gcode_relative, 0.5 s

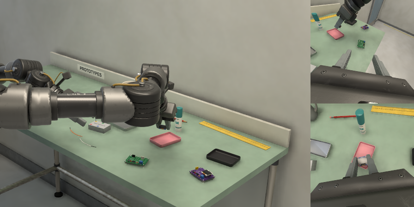R 707 -336 77, 55 19 -81, 32 -95 0, 26. L 489 -179 130, 28 -84 -46, -95 -32 0, 64. Camera -545 -1227 763, 75 55 -37, 61 -80 3

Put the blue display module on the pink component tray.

T1 G91 G1 X16.6 Y4.1 Z-28.3 A0.0 B0.0 C0.0 S18.3
